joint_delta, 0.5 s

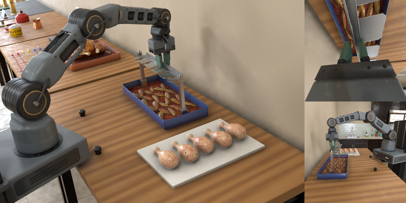R joints 2 51 54 0 74 109, 660 -19 184, 0 0 -100, -94 35 0, 21. Torso joints 579. Base. Camera -411 -1056 734, 62 65 -44, 69 -72 -10

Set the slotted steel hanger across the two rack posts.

R500495497501506499523 B500500500
